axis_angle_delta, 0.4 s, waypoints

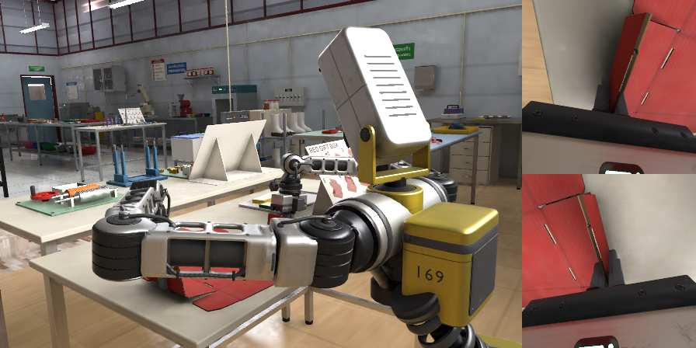R 460 -181 31, 1 13 -99, -2 -99 -13, 2. L 463 242 30, 0 -14 -99, -1 -99 14, 2. Base. Camera -320 743 432, 68 -71 -18, -73 -68 -3

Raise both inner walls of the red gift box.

right position: -0.1 2.8 3.7; rotation: -1.00 -0.01 0.03 12.6; gripper: 0.0
left position: 0.1 -2.8 3.7; rotation: 1.00 0.00 0.00 12.8; gripper: 0.0
base: 0.0 0.0 0.0
